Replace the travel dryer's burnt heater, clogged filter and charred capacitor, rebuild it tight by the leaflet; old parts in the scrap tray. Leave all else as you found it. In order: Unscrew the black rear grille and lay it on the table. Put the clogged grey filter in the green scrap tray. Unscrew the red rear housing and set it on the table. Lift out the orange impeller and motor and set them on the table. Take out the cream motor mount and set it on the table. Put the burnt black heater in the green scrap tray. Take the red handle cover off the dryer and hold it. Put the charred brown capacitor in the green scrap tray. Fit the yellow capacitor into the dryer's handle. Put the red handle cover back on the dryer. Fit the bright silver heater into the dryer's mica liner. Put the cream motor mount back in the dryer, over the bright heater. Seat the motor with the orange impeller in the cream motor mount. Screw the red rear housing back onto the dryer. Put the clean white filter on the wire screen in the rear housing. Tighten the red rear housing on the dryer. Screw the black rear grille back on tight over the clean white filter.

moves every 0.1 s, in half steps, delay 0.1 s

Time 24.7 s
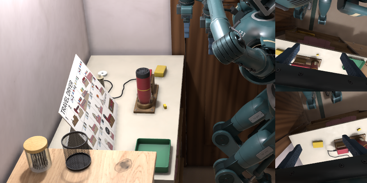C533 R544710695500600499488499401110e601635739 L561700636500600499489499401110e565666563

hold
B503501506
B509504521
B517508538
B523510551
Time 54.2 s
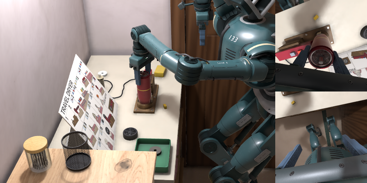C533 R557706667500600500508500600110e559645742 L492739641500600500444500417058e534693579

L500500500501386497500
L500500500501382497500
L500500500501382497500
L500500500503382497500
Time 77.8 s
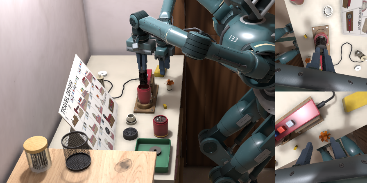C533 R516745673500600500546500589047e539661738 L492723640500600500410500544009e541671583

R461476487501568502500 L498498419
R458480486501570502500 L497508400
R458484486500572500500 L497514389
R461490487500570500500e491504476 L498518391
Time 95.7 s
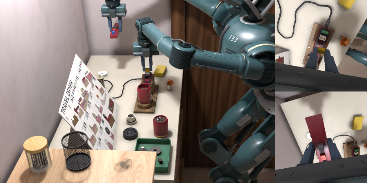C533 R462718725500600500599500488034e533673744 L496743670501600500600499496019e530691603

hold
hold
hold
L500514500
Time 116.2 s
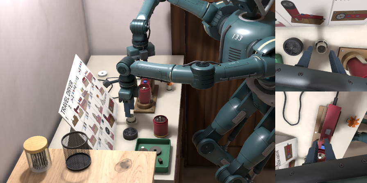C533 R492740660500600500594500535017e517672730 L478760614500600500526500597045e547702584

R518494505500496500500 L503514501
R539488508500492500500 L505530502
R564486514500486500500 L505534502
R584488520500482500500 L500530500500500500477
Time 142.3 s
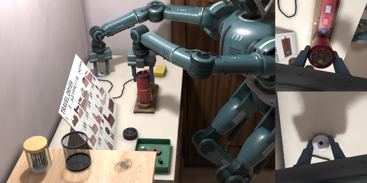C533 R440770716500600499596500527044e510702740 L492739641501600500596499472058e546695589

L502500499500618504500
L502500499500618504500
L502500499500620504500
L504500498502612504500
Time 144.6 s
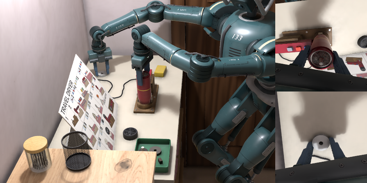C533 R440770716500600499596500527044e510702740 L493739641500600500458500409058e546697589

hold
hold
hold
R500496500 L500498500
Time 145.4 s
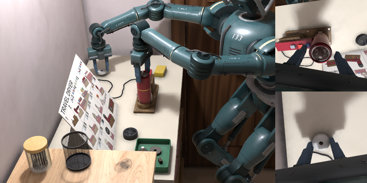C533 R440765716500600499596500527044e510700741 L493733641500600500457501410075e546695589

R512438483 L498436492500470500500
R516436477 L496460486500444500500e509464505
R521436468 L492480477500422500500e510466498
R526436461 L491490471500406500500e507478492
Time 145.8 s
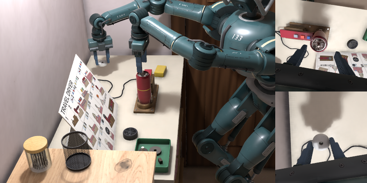C533 R443751712500600500596500527044e512693742 L492721638500600500486500401075e547687592

R532442454500498500500 L491500471502400499500
R536448450 L491508471502394499500
R537454447 L490514469501394497500
R538458445 L490518469501394497500
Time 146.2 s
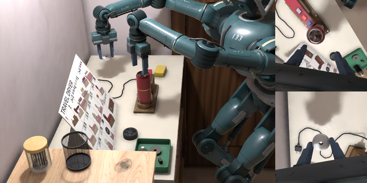C533 R451739702500600500596501528044e514685742 L490721632500600500560500420075e549684589

R539462442500498500500 L491520471502396499500
R541464441 L491520471500394500500
R541466441499498498500 L493522470500394500500
R542470439 L491524471502394499500
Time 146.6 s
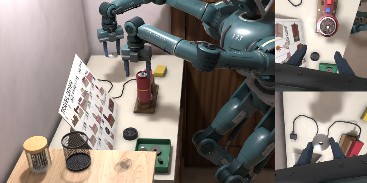C533 R460730689499600500596501529044e515680739 L488725625500600500599500488075e550685586

R543472436 L490526469502394499500
R543476436500498500500e507474468 L490526469502394499500
R546478437 L491526471500394500500e504498489
R544480438 L491528471499394498500
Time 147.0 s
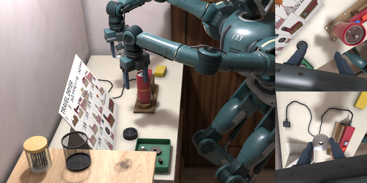C533 R469725675500600500595500530044e516675733 L486731619500600500577500563075e551687582

R543482436500498500500 L491528471502394499500
R545484435 L490530469502394499500
R547486434 L490530469502396499500
R545490435 L491532471500396500500
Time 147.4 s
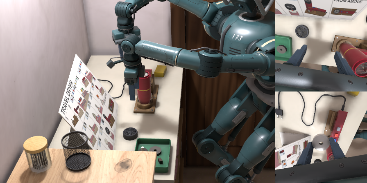C533 R479721661500600500595500531044e518670726 L484737612500600500508500600075e552688580

R543496436499498498500 L491534471499394498500
R541500441 L491532471501392497500
R535504451 L490532469502394499500
R531506457498498501500 L490534469500394500500
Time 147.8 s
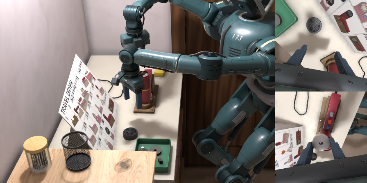C533 R487720649501600500595499532044e519669716 L482744607501600500441500581075e552690578

R521512470 L491534471500394500500
R515514480 L491536471500392500500
R507510490 L490536469502394499500
L490538469502394499500
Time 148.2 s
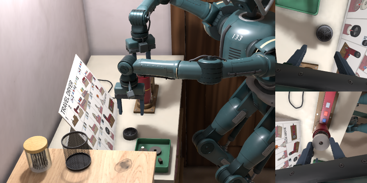C533 R493722641500600500595500533044e519669712 L480753599500600500400500503075e552693576

L491538471501398497500
L493536475501404497500
L493530479500422500500
L495524485500444500500
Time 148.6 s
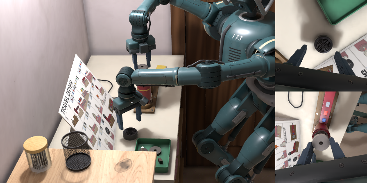C533 R493722641500600499595500533044e519669712 L478761593501600500424501434075e551697576

L498514492500470500500e499498503
hold
hold
L500500500
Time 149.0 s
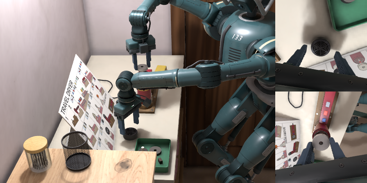C533 R493722641500600499595500533044e519669712 L478763591500600500439500421075e551698577

R500502500 L500504500
R500516500 L501518502
R500530500 L501534502
R500534500 L499542503
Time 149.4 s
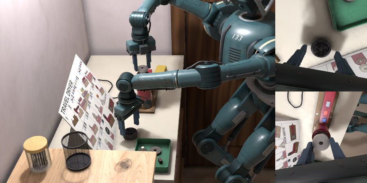C533 R493724641500600499595500533044e519669712 L478765592500600500438500421075e551698577

R499530498 L500538500
R502518499 L500522500
hold
R497506499502500499500
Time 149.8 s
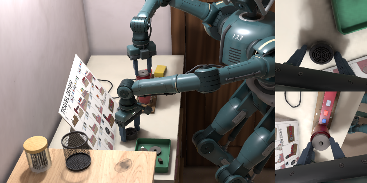C533 R493729641500600500595500533044e518671712 L478772592500600500438500421075e550702577

L500500500500500500474
hold
hold
hold
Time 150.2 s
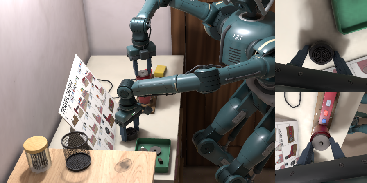C533 R493730641500600500595500532044e518672711 L478772592500600500438500421061e550702577

hold
hold
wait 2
R500502500500500500516 L500474500
R500500500 L500446500
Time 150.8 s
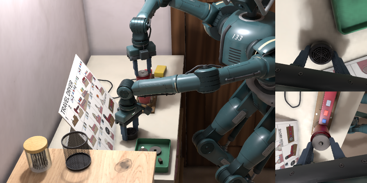C533 R493730641500600500595500532044e518672711 L478772592500600500438500421057e550702577

L500422504
R498496501 L503408512500502500500
R500476500 L506394523500506500500
R500458500 L511394533500510500500
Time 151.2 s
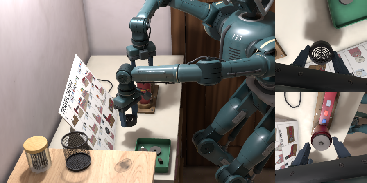C533 R493729641501600500595499532060e518672711 L478753594500600500438500422057e552694577

R494456507 L516400548499514498500
R488462521 L520408561499518498500
R472470544 L522422576500522500500
R458476566 L527434587500524500500
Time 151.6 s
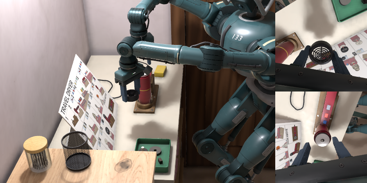C533 R491720644500600500595500533060e519669713 L482732605500600500429500430057e553683581

R446484583 L530450598500526500500
R443490591 L530468603500528500500
R442494593 L529484601500528500500
R440498594 L529498595502526499500
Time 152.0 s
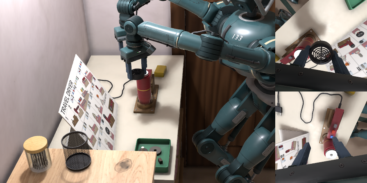C533 R479717663500600500595500533060e518669724 L488722627500600500416499446057e553676587

R439502592 L523506573502520499500
R441504591e501510539 L516512548500514500500
R444506588 L506510523500508500500
R449508579 L501504506
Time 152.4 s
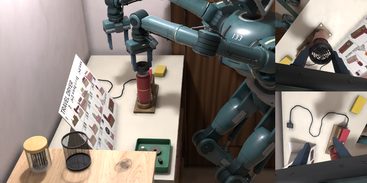C533 R466717683500600500595500533060e518672735 L492724641500600500409500458057e552675594

R461512562 L500500500
R476512542
R488508521
hold
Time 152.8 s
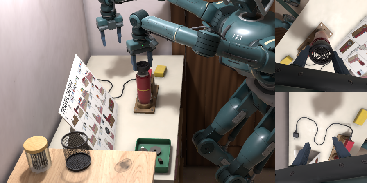C533 R458719695500600500595500533060e517675740 L492724641500600500409500459057e551675594

hold
hold
L500514500
L500528500
L500534500
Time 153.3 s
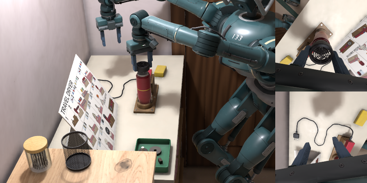C533 R458719695500600500595500532060e517676740 L492725641500600500409500458057e551676594

L500530500500508500500
L500518500500548500500
L500504500500592500500
R498500501 L499500498498612501500
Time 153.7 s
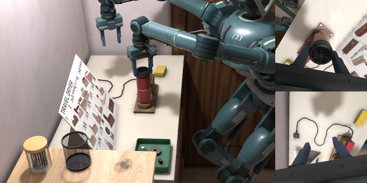C533 R458719695500600500595500532060e517675740 L492731641500600500404500473057e550679592

L499500498499614503500
R500500500 L499500498499614503500
L499500498500616504500
L499500498500614504500
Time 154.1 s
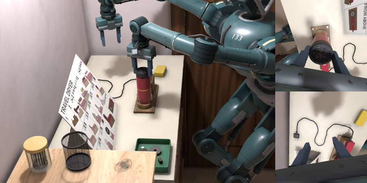C533 R458719695500600500595500532060e517676740 L493731641501600500417501556057e549682592

L499500498500614504500
L499500498500616504500
L500500500502616504500
L500500500502614504500e501504493
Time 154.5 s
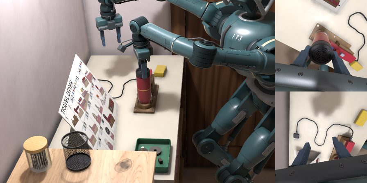C533 R458719695500600500595500532060e517676740 L493731641501600499489501599057e548685592

L500500500502616504500
L500500500502616504500
L500500500501614502500
L500500500501614502500
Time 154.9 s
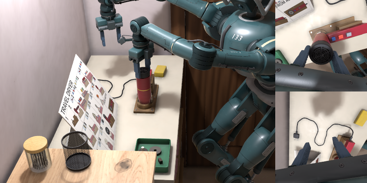C533 R458719695500600500595500532060e517676740 L493731641500600499569500572057e548687591

L500500500501616502500
L500500500501616502500
L500500500501614502500
L500500500501614502500
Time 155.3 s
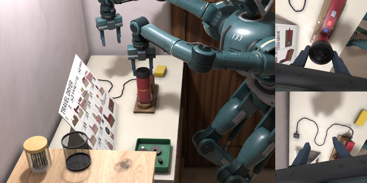C533 R458719695500600500595500532060e517676740 L493731641501600499600499493057e547689591

L500500500501616502500
L500500500501614502500
L500500500501616502500
L500500500501616502500
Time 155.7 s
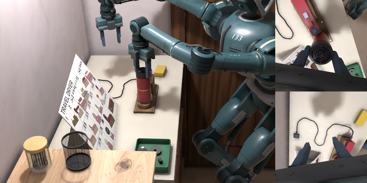C533 R458719695500600500595500532060e517676740 L492731641501600499560499420057e546691591

L500500500502616504500
L500500500502616504500
L500500500501608502500
L500498500501566502500
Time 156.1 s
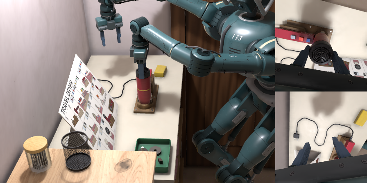C533 R458719695500600500595500532060e517676740 L492731641501600499476500403057e546693591

L500498500501522502500
hold
hold
L500498500503450501510
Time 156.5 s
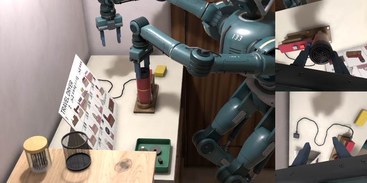C533 R458719695500600500595500532060e517676740 L492731641501600499448500414057e546693591

L500498500503400501500
L500500500503384501500
L500502500502382499500e502488499
L500500500502382499500
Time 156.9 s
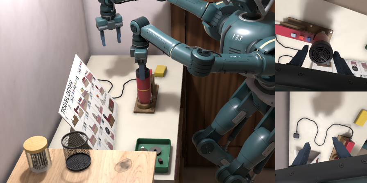C533 R458719695500600500595500532060e517676740 L493731641500600500505500400067e546692591

L500498500502384499500
L500500500502384499500
L500500500501384497500
L500500500501384497500
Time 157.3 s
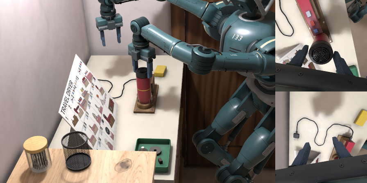C533 R458719695500600500595500532060e517676740 L492731641500600500581500441067e547690590

L500500500502382499500
L500502500500382500500
L500500500499382498500
L501500502502384499500
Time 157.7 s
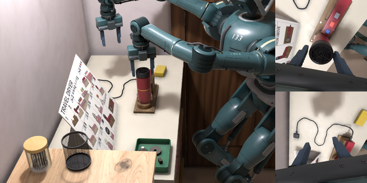C533 R458719695500600500595500532060e517676740 L492731641500600500596500526067e547688590

L500500500502384499500
L499500498502382499500
L500500500502384499500
L500500500501384497500
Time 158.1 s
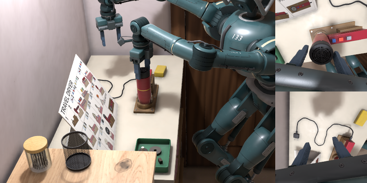C533 R458719695500600500595500532060e517676740 L492731641500600500540500591067e548687591

L500500500501382497500
L500500500499384498500e506480504
L500500500500382500500
L500500500500382500500
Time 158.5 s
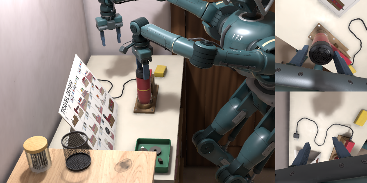C533 R458719695500600500595500532060e517675740 L492731641500600500455500589067e549684591

L502500499501382497500
L500500500502384499500
L500500500502398499485
L500500500500482500500
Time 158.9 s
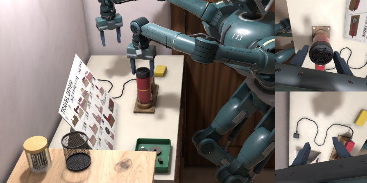C533 R458719695500600500595500532060e517675740 L492731641500600500402500520067e550680592

L500500500500570500500
L501500502500610500500
L501500502498618501500
L501500502498618501494
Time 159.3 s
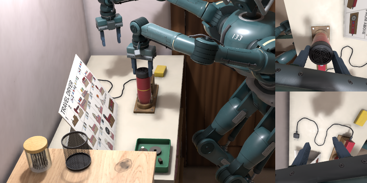C533 R458719695500600500595500532060e517675740 L492731641500600500412500547058e549682591

L501500502499620503500
L502500499499616503500
L502500499498618501500
L502500499498618501500
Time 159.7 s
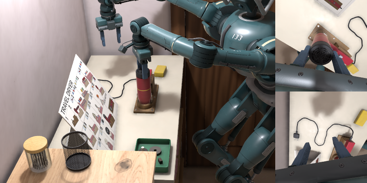C533 R458719695500600500595500532060e517675740 L492731641500600500481500598058e548685591

L502500499499618503500
L502500499499618503500
L502500499498616501500
L501500497498618501500
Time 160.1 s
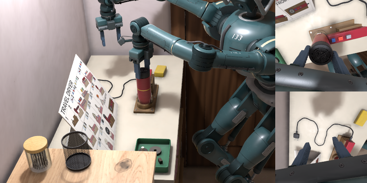C533 R458719695500600500595500532060e517675740 L492732641500600501564499576058e547688591

L501500497499618503500
L501500497497618503500
L499500498498618505500
L499500498500616504500
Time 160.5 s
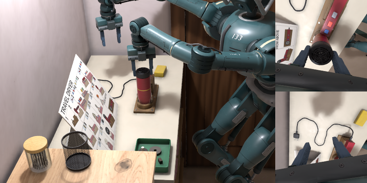C533 R458719695500600500595500532060e517675740 L493732642502600500600498497058e547690591

L499500498500618504500
L499500498500616504500
L499500498502618504500
L497500499502618504500
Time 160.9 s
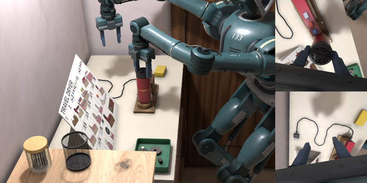C533 R458719695500600500595500532060e517675740 L493732641501600499561499421058e546692591

L497500499502616504500
L497500499501616502500
L497500499501602502510
L498498501501520502500
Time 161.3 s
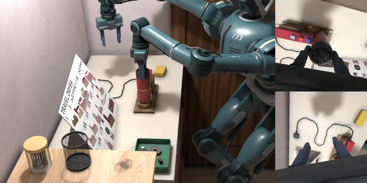C533 R458719695500600500595500532060e517675740 L493732641501600499488499401058e546693591

L498498501503432501500e502488499
L500500500502390499500
L500500500502384499500
L500500500502382499500
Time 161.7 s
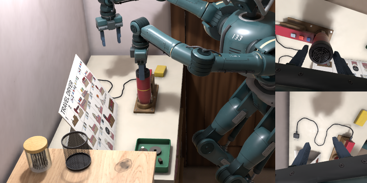C533 R458719695500600500595500532060e517676740 L492732641500600500504500400068e546692590

L500500500502384499500
L500500500501384497500
L500500500501384497500
L501500502502384499500
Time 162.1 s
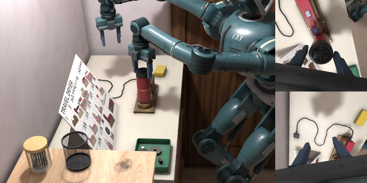C533 R458719695500600500595500532060e517676740 L492732641500600500580500440068e547690591

L500500500500384500500
L500500500500384500500
L500500500502384499500
L500500500502382499500
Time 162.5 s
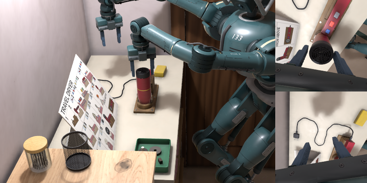C533 R458719695500600500595500532060e517676740 L492732641500600500599500513068e547689591

L500500500502400499484
L500500500500482500500
L500500500500570500500
L500502500498610501500
